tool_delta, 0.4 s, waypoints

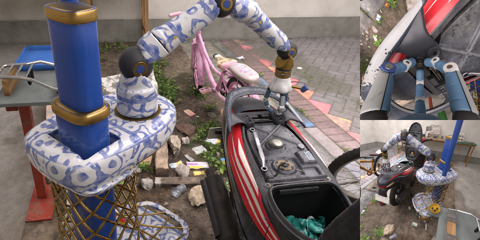R 403 652 1265, 0 100 0, -83 0 -56, 21, tips 0 -19 147, 16 9 146, -16 9 147. Base. Camera 705, 1 49 87, 100 -3 0

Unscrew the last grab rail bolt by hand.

R501500503500500501488t500506500i494497500m506497500 B500500500
